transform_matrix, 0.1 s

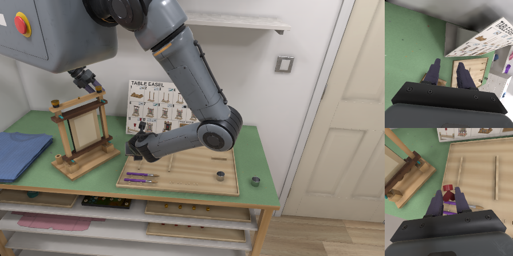R 251 9 928, 43 56 -70, 72 -69 -11, 30. L 425 414 1034, 45 -38 -81, 31 -78 54, 41. Base. Camera -376 -624 1593, 74 43 -52, 52 -85 5
right matrix: 0.544 0.719 0.432 0.251 0.459 -0.686 0.565 0.009 0.703 -0.109 -0.703 0.928; gripper: 0.030
left matrix: 0.840 0.305 0.448 0.425 0.488 -0.785 -0.381 0.414 0.236 0.539 -0.809 1.034; gripper: 0.041
base: 0.000 0.000 0.000

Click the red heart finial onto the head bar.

right matrix: 0.645 0.644 0.412 0.249 0.353 -0.729 0.587 0.017 0.678 -0.233 -0.697 0.945; gripper: 0.000
left matrix: 0.840 0.305 0.449 0.425 0.489 -0.785 -0.381 0.415 0.236 0.539 -0.809 1.034
